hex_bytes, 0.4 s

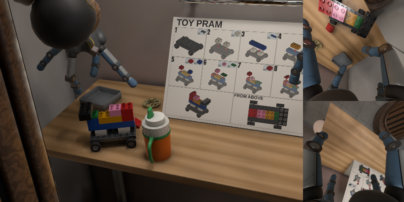R 365 495 881, 0 100 0, -78 0 62, 195, tips 0 -110 179, 109 0 179, 0 109 179, -109 0 179. L -247 564 1184, -9 99 8, -35 4 -94, 77, tips 0 48 179, 146 0 157, 0 -48 178, -145 0 158. Base. Camera 716, -5 48 88, 99 10 0

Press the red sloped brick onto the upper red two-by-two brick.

80080080080080080000080080080080080080080080080080080080076360EADF7FA66CA9A9B4800800800800800800800800800800800800800800800
